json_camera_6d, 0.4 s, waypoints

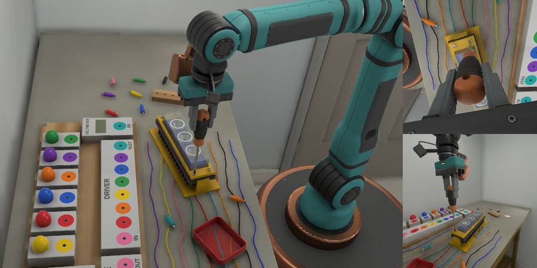R 0 -25 1172, -10 75 65, -94 15 -32, 30. Camera 971, 10 -75 -65
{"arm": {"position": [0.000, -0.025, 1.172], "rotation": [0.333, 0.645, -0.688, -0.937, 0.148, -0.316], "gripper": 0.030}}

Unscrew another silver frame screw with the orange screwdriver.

{"arm": {"position": [-0.002, -0.024, 1.173], "rotation": [0.867, 0.389, -0.312, -0.488, 0.535, -0.689], "gripper": 0.021}}
